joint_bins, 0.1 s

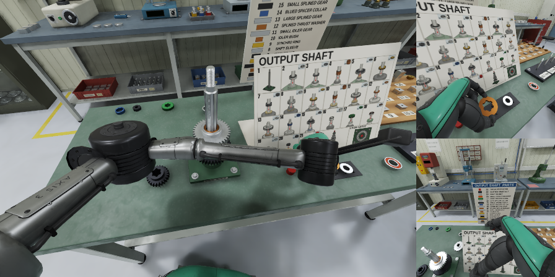R joints 124 69 -61 93 -71 86 -132, 502 -259 461, 0 62 -79, 100 0 0, 96, tips 15 -12 123, 21 106 124, 4 106 125, -13 107 122, -28 104 102. L joints 83 -1 -88 95 25 -68 118, 458 -272 66, 1 -62 -79, -100 -3 1, 27, tips 15 -17 124, 15 -74 125, 6 -44 64, -10 -41 57, -22 -41 52. Torso joints 155. Base. Camera 192 9 431, 66 9 -75, 11 -99 -3

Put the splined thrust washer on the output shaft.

128 128 128 128 128 128 128 255 128 128 128 128 128 128 128 128 128 128 128 128 128 128 128 133 137 135 140 137 122 123 32 128 128 128 128 128 128 128 128 128 128 128 128 128 128 128 128 128 128 128
